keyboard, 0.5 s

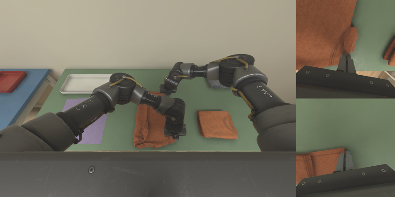R 131 674 481, -5 96 28, 100 5 1, 3. L 162 667 164, 22 98 0, 98 -22 0, 3. Base. Head 0 57. Camera 696, 0 84 54, 100 0 0

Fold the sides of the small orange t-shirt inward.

R> a18 r24 i1 e1 l3 x3 L> a34 r36 w1 l4 x3
